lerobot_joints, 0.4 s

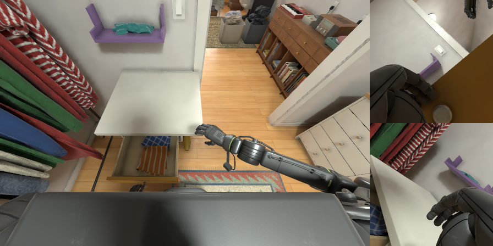R joints 10 62 -52 138 8 -25 37, 360 -75 922, 32 38 -86, 56 66 50, 50, tips 12 8 105, 18 70 106, 3 71 105, -10 71 102, -23 73 92. L joints -54 -3 9 86 164 -67 -166, 165 200 750, 86 -12 -50, -49 8 -87, 42, tips 13 -12 105, 18 -66 105, 3 -67 105, -11 -67 102, -23 -68 92. Torso joints 753. Base. Head 0 57. Camera 120 0 1414, 54 0 -84, 0 -100 0
{"right_j1.pos": 10.3, "right_j2.pos": 61.6, "right_j3.pos": -52.1, "right_j4.pos": 138.1, "right_j5.pos": 8.4, "right_j6.pos": -25.5, "right_j7.pos": 37.2, "right_grip.pos": 62, "right_thumb_x.pos": 12.3, "right_thumb_y.pos": 7.8, "right_thumb_z.pos": 104.8, "right_index_x.pos": 18.0, "right_index_y.pos": 70.5, "right_index_z.pos": 105.5, "right_middle_x.pos": 3.3, "right_middle_y.pos": 70.6, "right_middle_z.pos": 105.4, "right_ring_x.pos": -10.5, "right_ring_y.pos": 71.1, "right_ring_z.pos": 102.4, "right_little_x.pos": -23.1, "right_little_y.pos": 72.9, "right_little_z.pos": 91.8, "left_j1.pos": -53.8, "left_j2.pos": -2.8, "left_j3.pos": 8.9, "left_j4.pos": 86.4, "left_j5.pos": 163.7, "left_j6.pos": -67.2, "left_j7.pos": -166.1, "left_grip.pos": 52, "left_thumb_x.pos": 12.5, "left_thumb_y.pos": -12.2, "left_thumb_z.pos": 104.6, "left_index_x.pos": 17.8, "left_index_y.pos": -66.5, "left_index_z.pos": 105.5, "left_middle_x.pos": 3.3, "left_middle_y.pos": -66.7, "left_middle_z.pos": 104.9, "left_ring_x.pos": -10.5, "left_ring_y.pos": -66.7, "left_ring_z.pos": 102.2, "left_little_x.pos": -23.2, "left_little_y.pos": -68.3, "left_little_z.pos": 92.2, "t1.pos": 752.7, "forward.pos": 0.0, "left.pos": 0.0, "turn_left.pos": 0.0, "pan.pos": 0.1, "tilt.pos": 57.3}

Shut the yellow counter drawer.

{"right_j1.pos": 10.2, "right_j2.pos": 61.6, "right_j3.pos": -52.0, "right_j4.pos": 138.0, "right_j5.pos": 8.3, "right_j6.pos": -25.4, "right_j7.pos": 37.2, "right_grip.pos": 63, "right_thumb_x.pos": 12.3, "right_thumb_y.pos": 7.6, "right_thumb_z.pos": 104.7, "right_index_x.pos": 17.9, "right_index_y.pos": 70.6, "right_index_z.pos": 105.5, "right_middle_x.pos": 3.4, "right_middle_y.pos": 70.7, "right_middle_z.pos": 105.4, "right_ring_x.pos": -10.4, "right_ring_y.pos": 71.3, "right_ring_z.pos": 102.4, "right_little_x.pos": -22.6, "right_little_y.pos": 72.4, "right_little_z.pos": 91.7, "left_j1.pos": -50.8, "left_j2.pos": -4.1, "left_j3.pos": 9.5, "left_j4.pos": 83.9, "left_j5.pos": 163.9, "left_j6.pos": -67.4, "left_j7.pos": -166.7, "left_grip.pos": 52, "left_thumb_x.pos": 12.6, "left_thumb_y.pos": -11.6, "left_thumb_z.pos": 104.6, "left_index_x.pos": 17.8, "left_index_y.pos": -67.0, "left_index_z.pos": 105.5, "left_middle_x.pos": 3.3, "left_middle_y.pos": -66.8, "left_middle_z.pos": 104.9, "left_ring_x.pos": -10.5, "left_ring_y.pos": -66.8, "left_ring_z.pos": 102.2, "left_little_x.pos": -23.1, "left_little_y.pos": -68.4, "left_little_z.pos": 92.2, "t1.pos": 752.7, "forward.pos": 0.0, "left.pos": 0.0, "turn_left.pos": 0.0, "pan.pos": 0.1, "tilt.pos": 57.3}
